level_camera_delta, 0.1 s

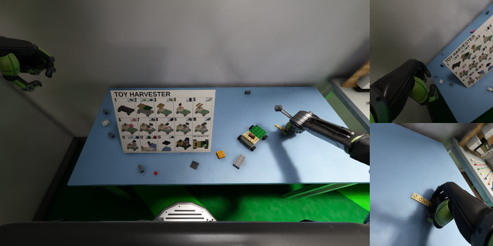R 537 663 422, 0 100 -1, 80 1 61, 4, tips 18 32 107, 19 58 108, 6 44 66, -10 40 59, -21 39 53. L -359 247 307, 1 100 -1, -17 -1 -98, 12, tips 17 -28 106, 17 -66 107, 6 -44 74, -10 -40 66, -21 -39 59. Base. Head 0 54. Camera 1415, 0 81 59, 100 0 0

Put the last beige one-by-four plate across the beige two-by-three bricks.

R485482495500500500496t501510495i501490495m501500498r500501499l500501498 L500500500t500500500i500500500m500500500r500500500l500500500
